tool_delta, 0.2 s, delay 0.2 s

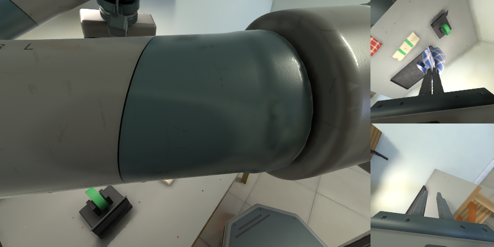R 412 475 671, -76 24 60, 43 88 20, 29. L -169 224 405, -28 94 21, -91 -18 -38, 4. Base. Camera 1378, -3 67 74, 100 5 0

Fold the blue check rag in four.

R500500500500500500500 L497495476501502501502 B500500500
